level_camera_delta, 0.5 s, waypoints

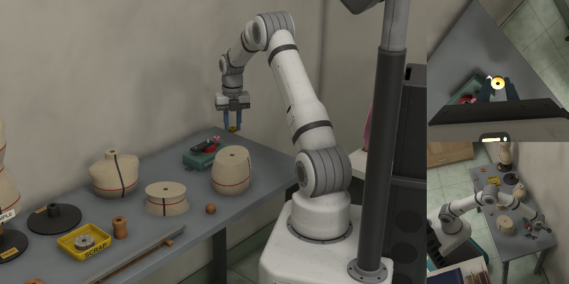R 45 906 1897, 0 100 0, 99 0 13, 29. Base. Camera 984, -1 45 89, 100 2 0

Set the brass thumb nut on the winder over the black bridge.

R436450433499487499471 B500500500
